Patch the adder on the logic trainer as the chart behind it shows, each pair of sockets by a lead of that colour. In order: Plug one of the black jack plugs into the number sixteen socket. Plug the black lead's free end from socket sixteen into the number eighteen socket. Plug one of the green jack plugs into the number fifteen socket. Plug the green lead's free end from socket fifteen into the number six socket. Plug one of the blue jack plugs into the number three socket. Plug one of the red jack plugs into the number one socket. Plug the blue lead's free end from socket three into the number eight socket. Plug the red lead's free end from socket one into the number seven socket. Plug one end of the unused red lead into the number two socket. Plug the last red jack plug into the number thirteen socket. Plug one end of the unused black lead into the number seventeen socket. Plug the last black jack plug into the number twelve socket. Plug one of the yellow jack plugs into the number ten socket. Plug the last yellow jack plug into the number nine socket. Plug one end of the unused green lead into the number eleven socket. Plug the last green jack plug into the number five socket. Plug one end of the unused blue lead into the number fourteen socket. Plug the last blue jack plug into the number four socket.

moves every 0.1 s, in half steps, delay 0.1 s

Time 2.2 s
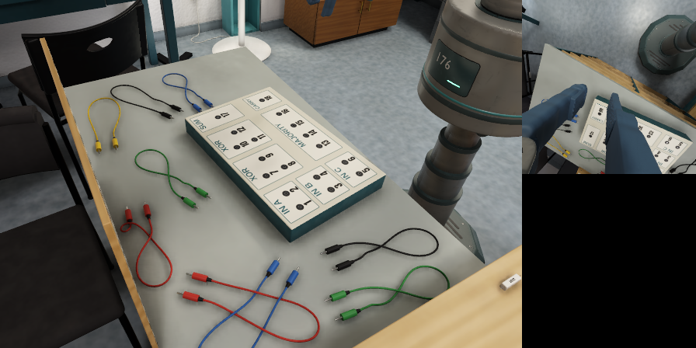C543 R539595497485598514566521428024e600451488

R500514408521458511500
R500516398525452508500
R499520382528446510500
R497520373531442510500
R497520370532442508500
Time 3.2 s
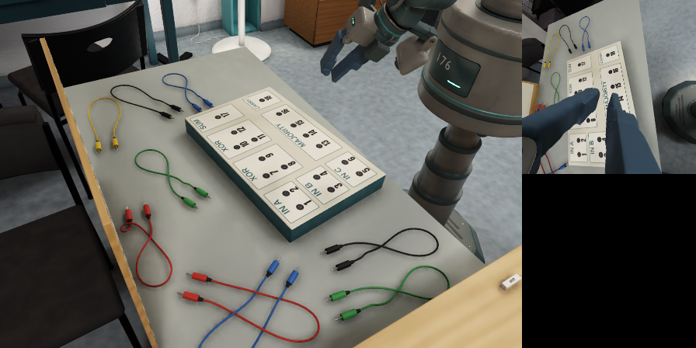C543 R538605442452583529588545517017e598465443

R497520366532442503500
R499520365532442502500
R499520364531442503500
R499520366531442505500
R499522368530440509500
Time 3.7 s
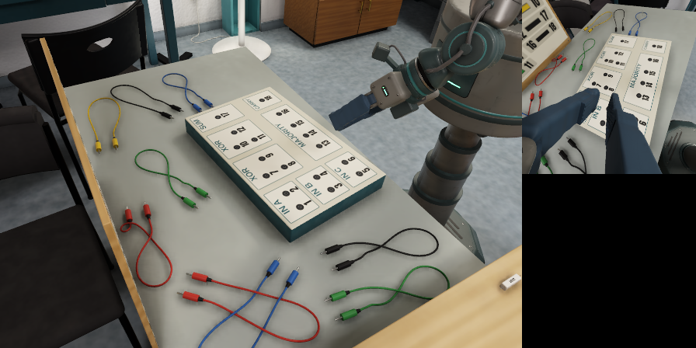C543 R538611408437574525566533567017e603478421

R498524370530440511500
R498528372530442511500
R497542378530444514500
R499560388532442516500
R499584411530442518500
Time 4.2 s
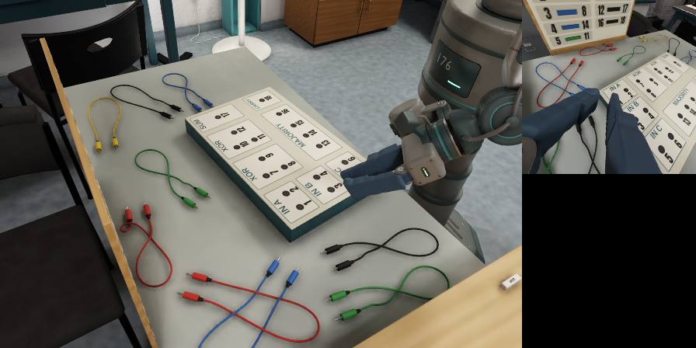C543 R537619371422562508517510598017e608494406

R498596436529446521500
R496594466525456519500
R497580487519466515500
R497556503510480508500
R497536510
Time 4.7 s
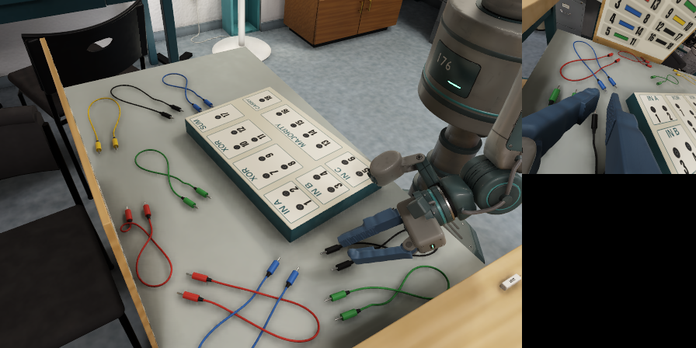C543 R537639356415551489480486597017e608520396

R499514506
hold
hold
hold
hold
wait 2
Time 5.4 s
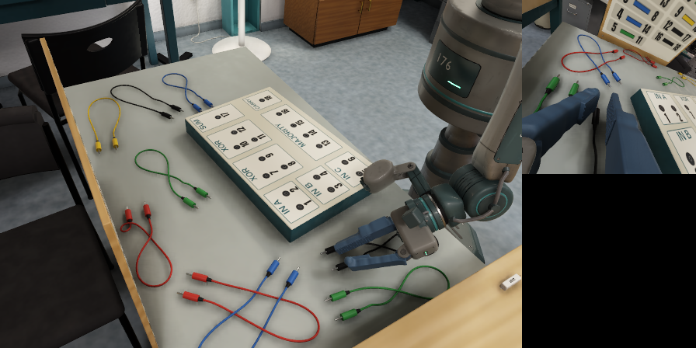C543 R536646357414549486474483595017e607525396

hold
hold
R501494506
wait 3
R504502500500496500500
R507510500500492500500
R509518501500488500500
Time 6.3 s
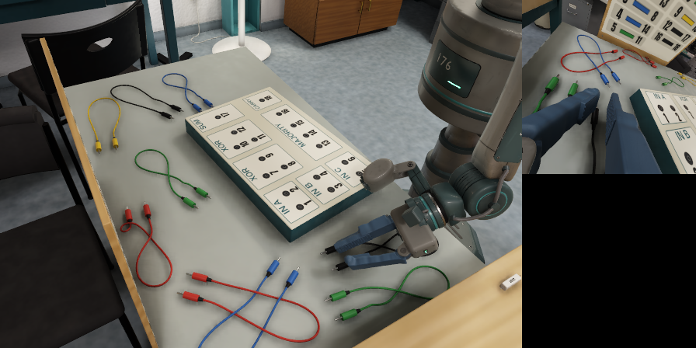C543 R537646357414549485474483595017e607524396

R506522502499486502500
R505524503500486500500
R502524504498486499500
R500516503498490499500
R500510503500494500500
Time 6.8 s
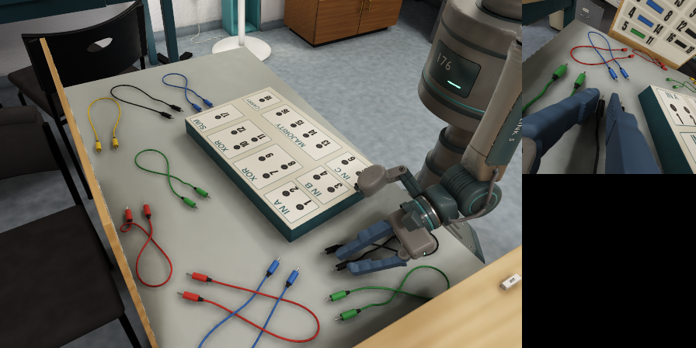C543 R538652357416549476463483591017e604528397

R502504501500496500500
hold
hold
R503500503500500500483
hold
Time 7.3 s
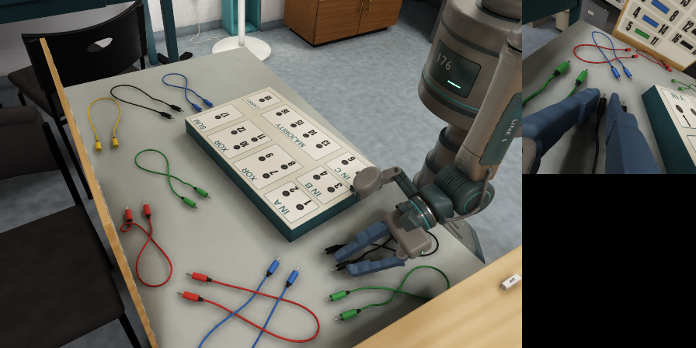C543 R538653357417549472460484590016e603530397

hold
hold
hold
R502494504
R502488504
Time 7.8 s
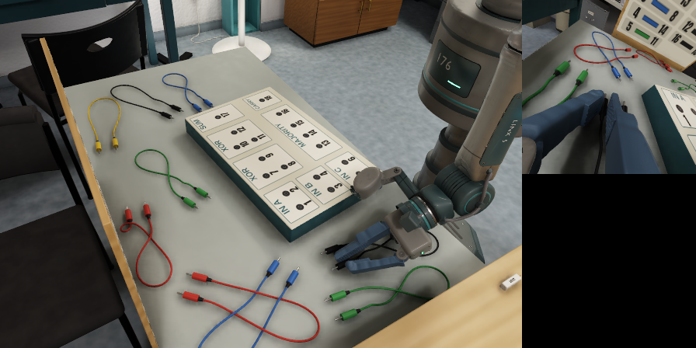C543 R538653357417549472460484590010e603530397

R500476503
R500466503
R500456503
R502452501
R502460501
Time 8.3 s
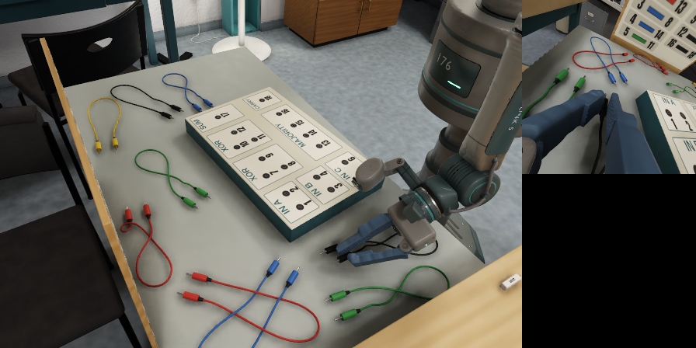C543 R538647357417549472460484590010e603524398

R502474501
R500488503
hold
R500496503
hold
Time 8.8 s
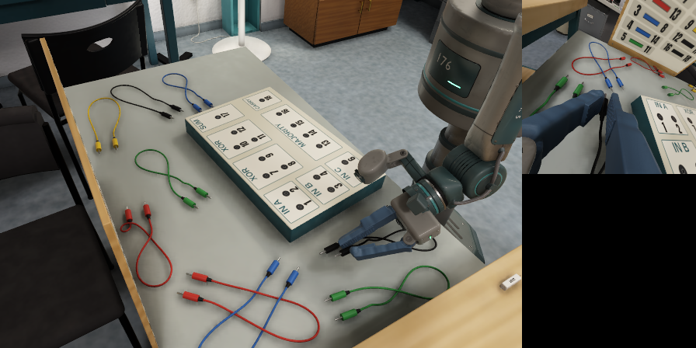C543 R538643357417549473460484590010e604519398

hold
R502482504501504496500
R499464510503510490500
R493440528508522481500
R485430552512532471500
R475432585515540464500
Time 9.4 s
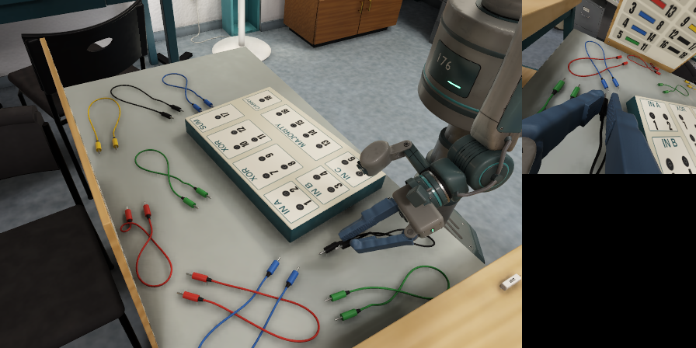C543 R537637359419555479465484592010e605511400

R466442615516544461500
R460456634515544461500
R459466639512544464500
R458470640510542468500
R459470638508540473500
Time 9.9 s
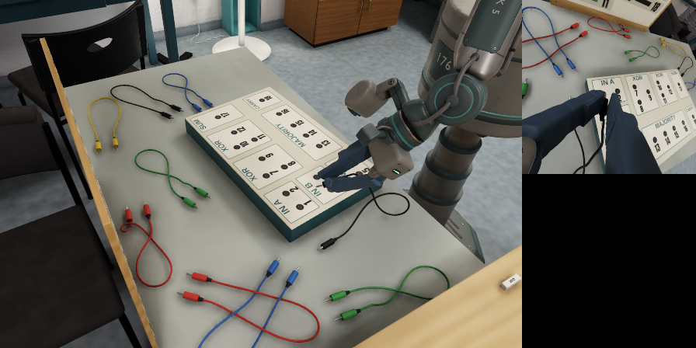C543 R529624386439578512493479598009e597490415

R458468639506536477500
R457468640504534478500
R455468638501532480500
R456468634500530482500
R458468633497528484500
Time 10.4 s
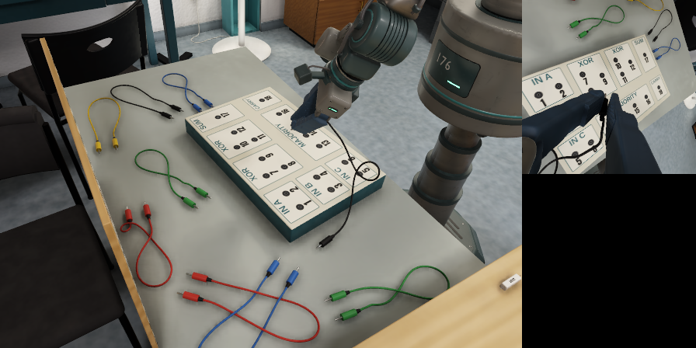C543 R518617419463588530518475595010e585482434

R458466631495526487500
R458468632492526487500
R458468631491526486500
R457468629487526483500
R457468626484524482500
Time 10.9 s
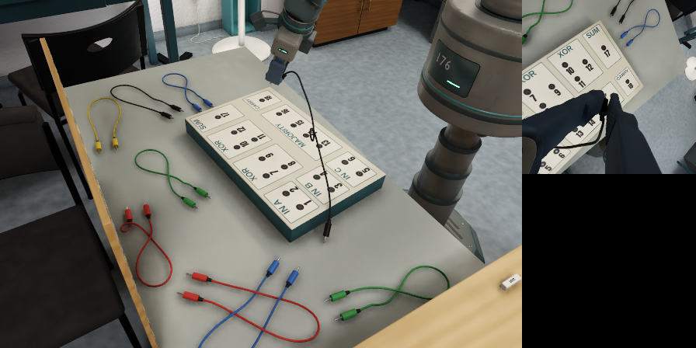C543 R507610451482593531536477590010e577477456

R459468626480524482500
R461472625476524480500
R463492619473526475500
R472520605470526473500
R496566551466526469500
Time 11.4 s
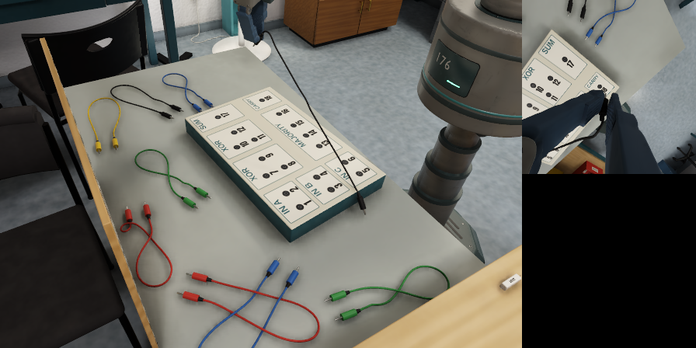C543 R496603483504599514551486585010e568480480

R521602496461526466500
R531600465468522469500
R519552475
R508508491
hold
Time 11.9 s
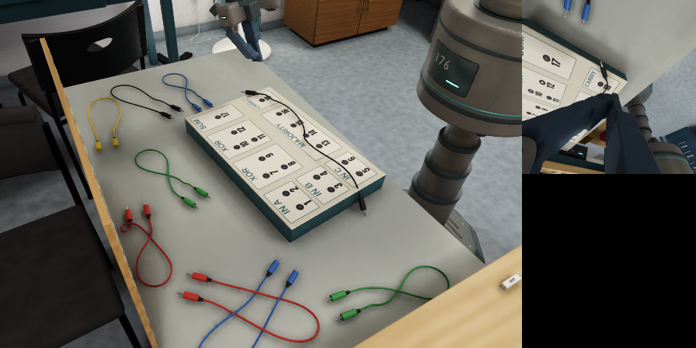C543 R498622486528595486564492576000e555502491

hold
hold
R503502492500500500517
R507506483504500502500
R505512488518496505500
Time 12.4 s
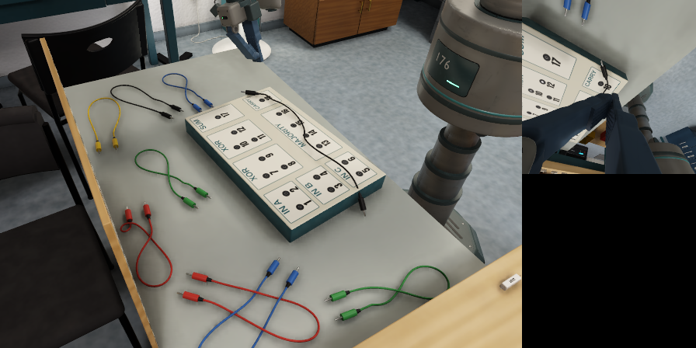C543 R498622486528595486564493576000e556501491

R503514497535490509500
R500512506550486515500
R499508508557486517500
R498502510561484520500
R497502510563484521500
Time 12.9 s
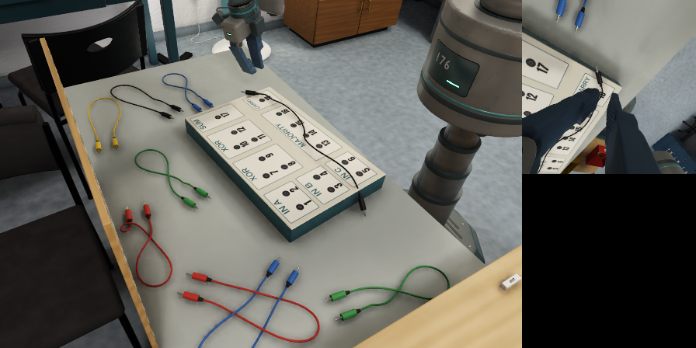C543 R498626485520597517560475576017e557499480

R497504510562484526500
R494506509560482529500
R493506507552478535500
R491508505543472542500
R492508502528466546500
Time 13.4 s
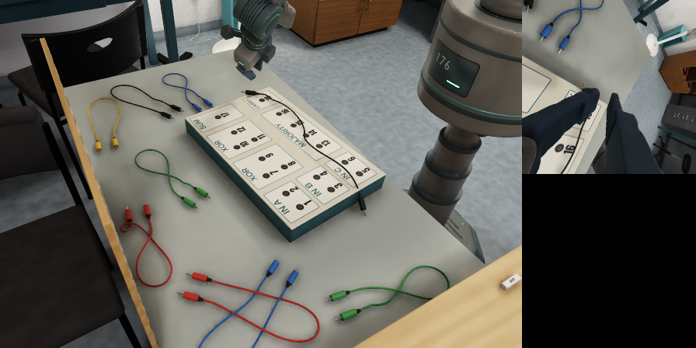C543 R497627487498581559558452566017e558502462

R491510500514462546500
R492508496503460544500
R494506495497460540500
R492504494493458539500
R493504493491456538500
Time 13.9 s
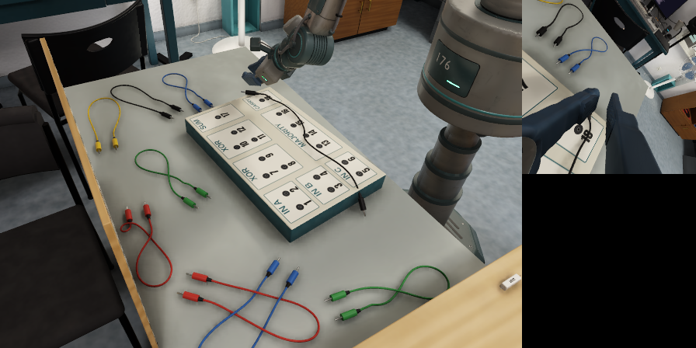C543 R495630488449559562553464577017e560502457

R493504491489454538500
R493504489487452539500
R495504488487456535500
R498508492490464528500
R500512494495480518500
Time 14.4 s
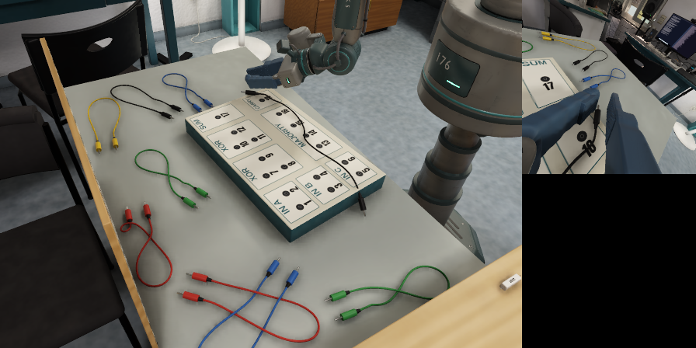C543 R493632486415542531528485595017e555510467

R500518498498492508500
R500512498500498502500
hold
hold
hold
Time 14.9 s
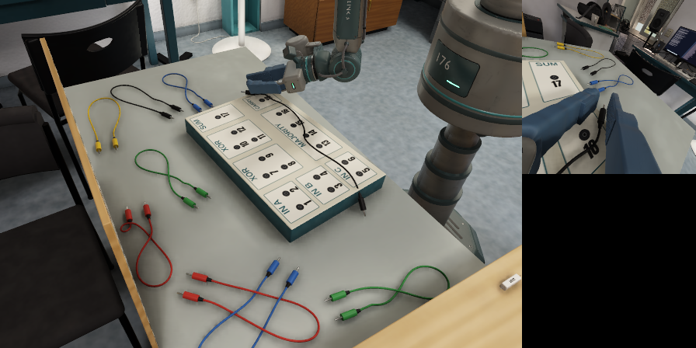C543 R492635485409536522520489597017e552517471

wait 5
R502496496
hold
hold
R504498500
hold
hold
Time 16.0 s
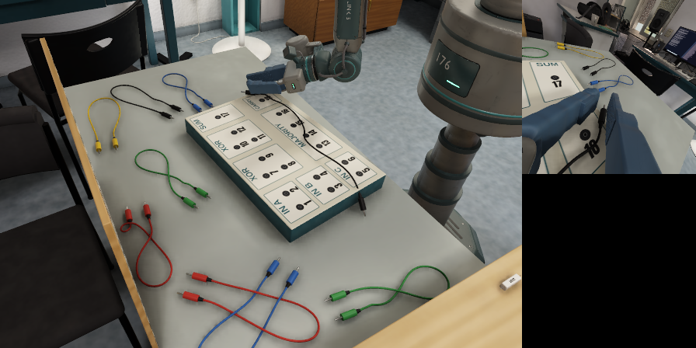C543 R493635485409536522520489597017e552517470

R502504502
R504510506
R505516508
R506518506
R504522504
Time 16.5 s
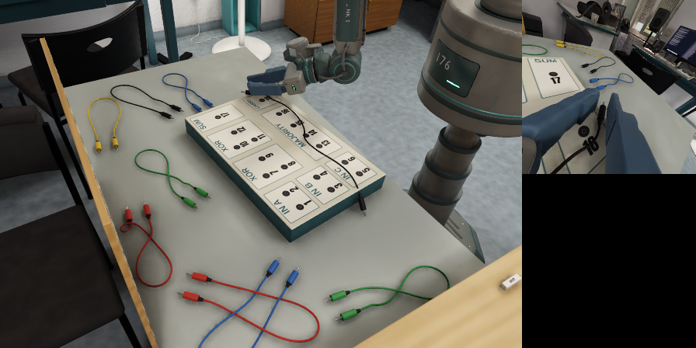C543 R493637486409536522520489597017e551519471

R502522502
R502516502
R504510500
hold
hold
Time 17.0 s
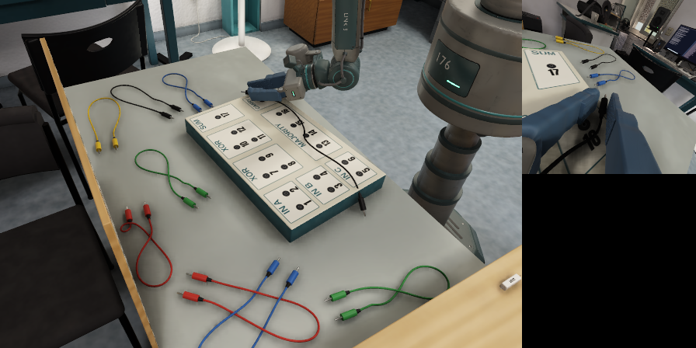C543 R493642487409535522520489597017e550524472

R504504500500500498483
hold
hold
hold
hold
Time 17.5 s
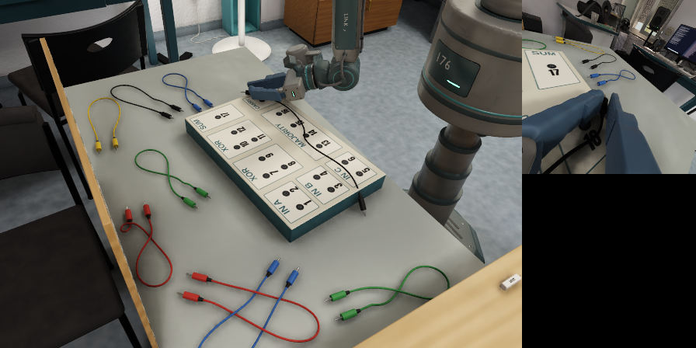C543 R493642486409535522520490598010e550524472

hold
R504500502
R504496502
R504488502
R502474500
R502460500
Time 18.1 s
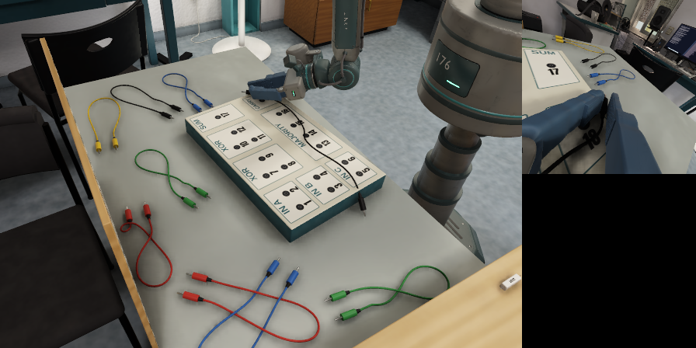C543 R493641487409536522520490597010e550523472

R502452498
R502456500
R502466498
R502480500
hold
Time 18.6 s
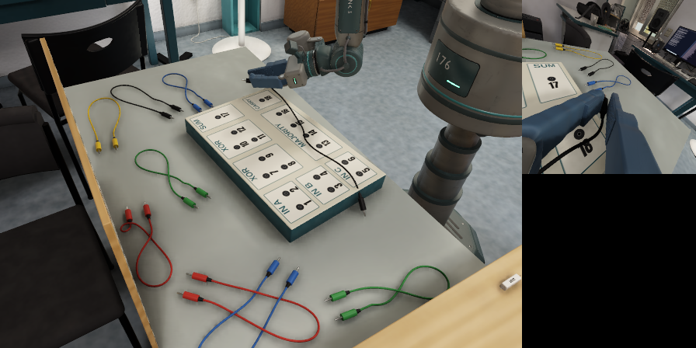C543 R493632487409536522520490598010e552514472

hold
hold
R502492500500504496500
R504486500501508490500
R506482500499516478500
R510484496498524466500
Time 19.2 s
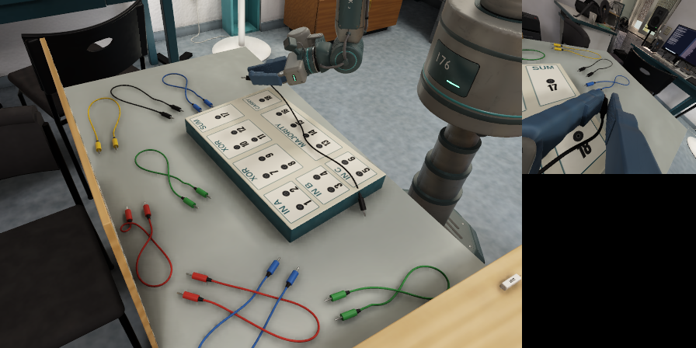C543 R493631487411538524522489597010e553511471

R516486492495532454500
R525488483494534448500
R528492479493532448500
R526496475490528453500
R524500477489524459500
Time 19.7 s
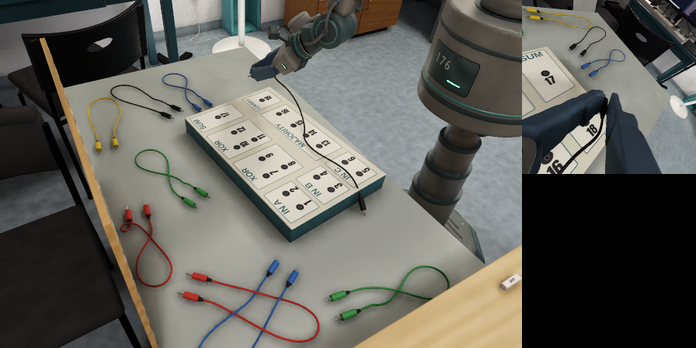C543 R497628485438567541539481590010e562493464

R523500478489520464500
R525500478487518464500
R522500478485516467500
R523500476481514466500
R525504477478514468500
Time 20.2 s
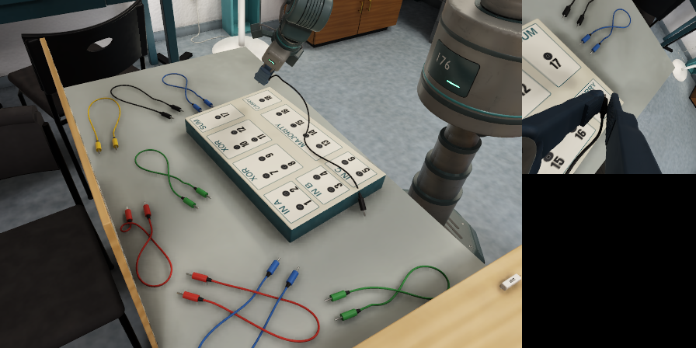C543 R502628479468585542547477585010e565488464

R526504474474514465500
R528506471469514462500
R529508468461514459500
R529512466457516457500
R526516469455516459500
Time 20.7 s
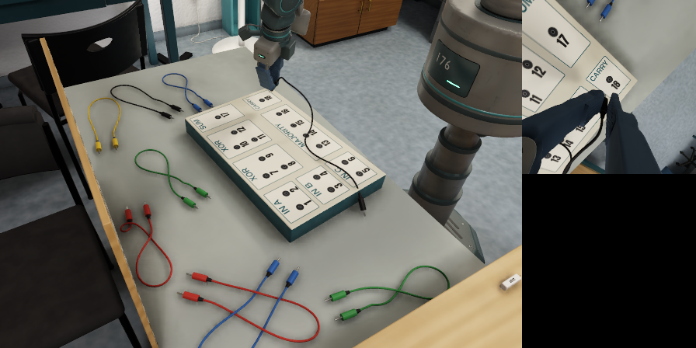C543 R507630472498597524551480584010e563490469

R524518474456514463500
R519520481462512470500
R514522488471508479500
R508524494484504487500
R506522498
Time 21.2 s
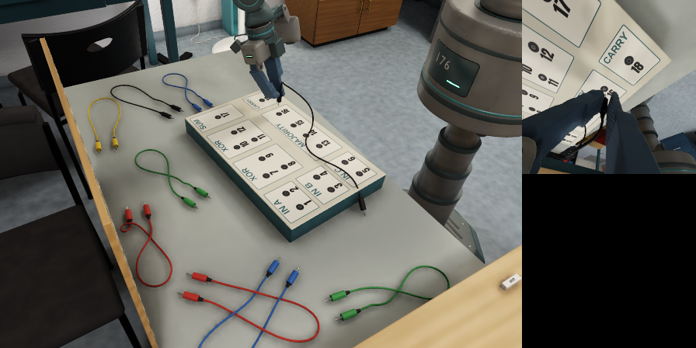C543 R512635466529595486556494583010e556502479

R504512499
hold
hold
hold
hold
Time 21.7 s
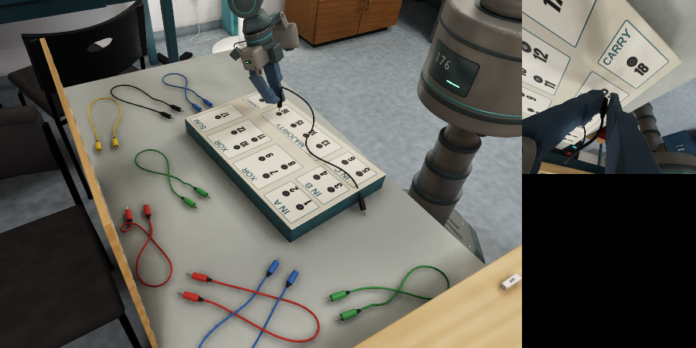C543 R512638465532593484557495582010e554505480

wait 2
R503502498502500499500
R502506496503500498500
R502510496503500498500
R500508497
R502508499
R503508500
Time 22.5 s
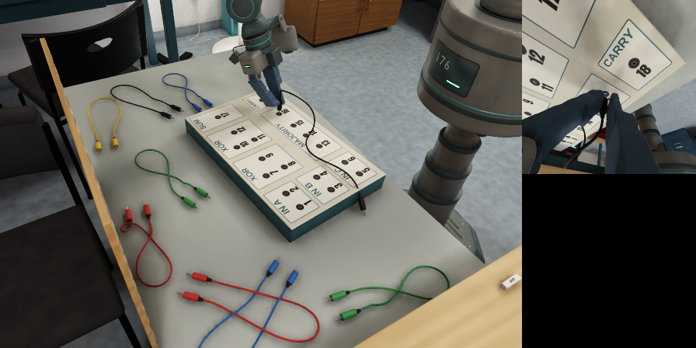C543 R512640465533593485556493582010e553507479

R503510500
R503510500
R503512500
R503510500
R503510500
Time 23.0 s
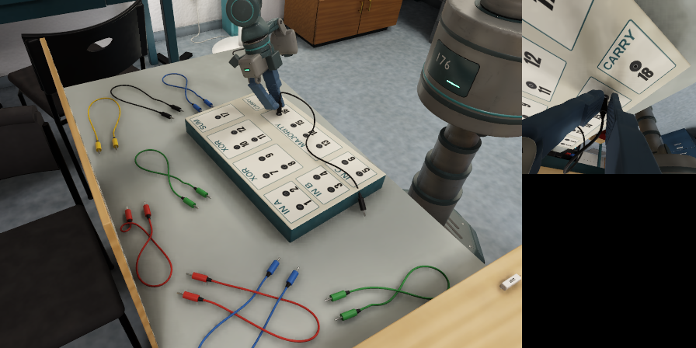C543 R512642465533593485556493582010e553509479

hold
hold
hold
R504500499
R504496499
hold
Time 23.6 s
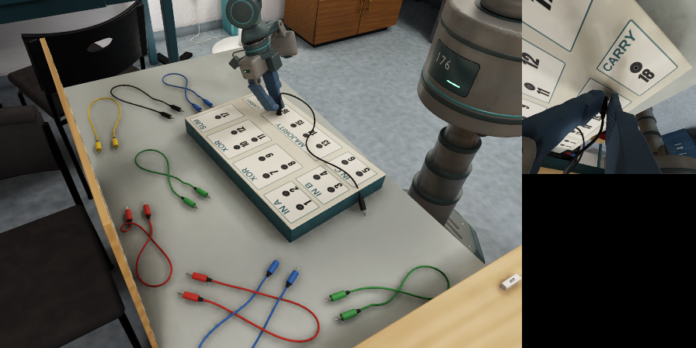C543 R512643465533593485556493582010e553510479

hold
hold
hold
hold
hold
R503494500
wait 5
R503498500500500500510
R504500502500500500509
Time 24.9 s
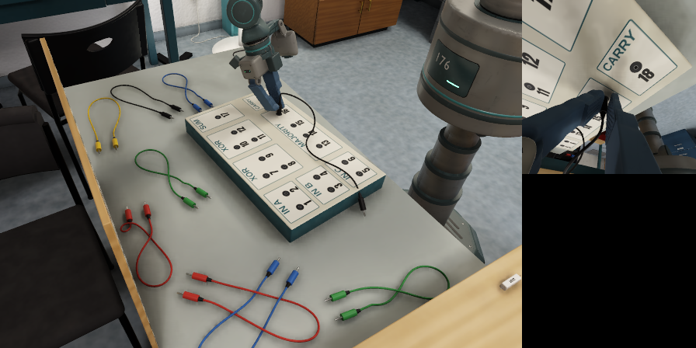C543 R512643465533593485557493582010e553509479

R504496502
R501488502
R494466505
R486440508
R487404502501502502500
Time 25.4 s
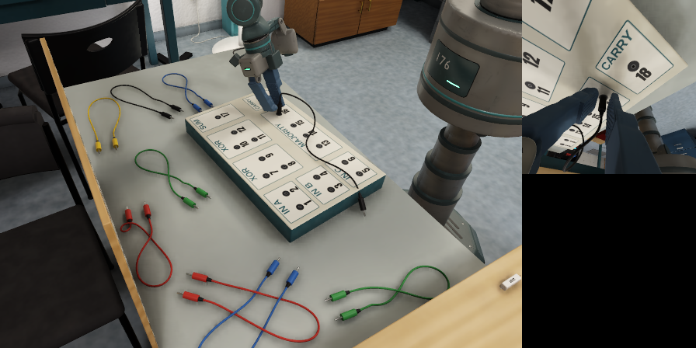C543 R512641466533593485557493582019e553508480

R495382489502502503500
R516380461505502506500
R537398433506504508500
R557432406507504510500
R566462391507504510500
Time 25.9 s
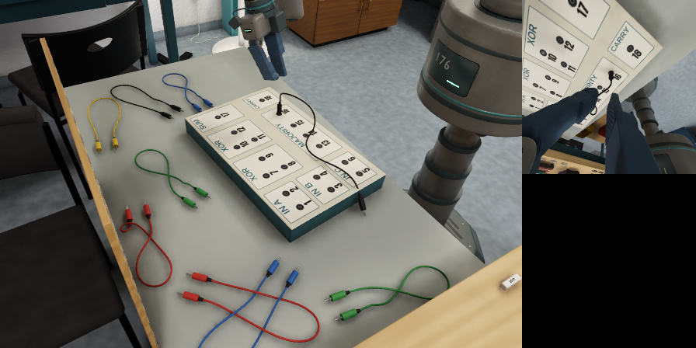C543 R513616460528595487559494581019e563488476

R570486384506504508500
R571494382505506509500
R570498382505506509500
R571498381506504511500
R571498382505504509500
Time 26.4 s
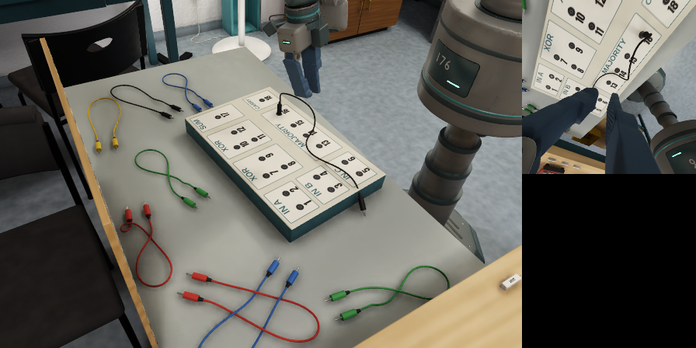C543 R529611431519598492563494578019e576476459

R571498382503504510500
R570498384503506510500
R569498383503506510500
R568498383504504510500
R568500384504504510500
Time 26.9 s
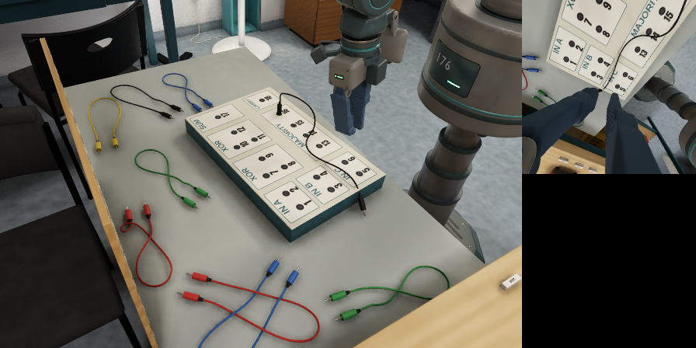C543 R547611402510599496567496575019e589473441

R567512386504504510500
R563528394504506510500
R547548424502504509500
R528558457501504507500
R510552485
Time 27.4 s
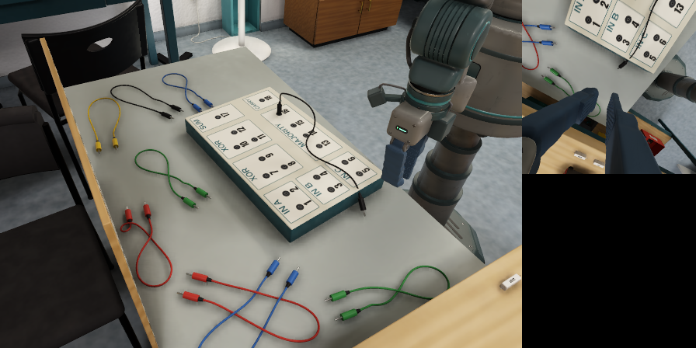C543 R562617374501600501570498572019e600479423

R504534496
R501514501
hold
R501498504
hold
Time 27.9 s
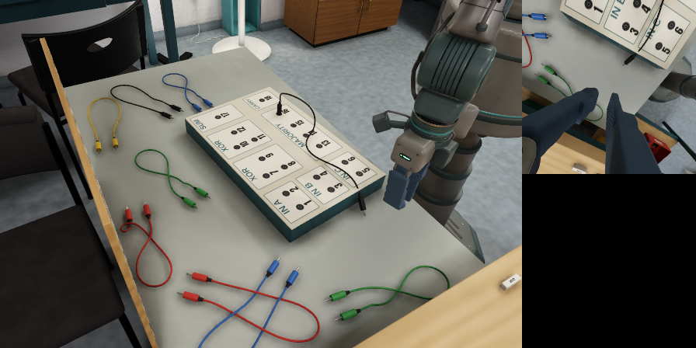C543 R564625372500600501570500571019e599485418

R500498503
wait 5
R500496506
hold
hold
hold
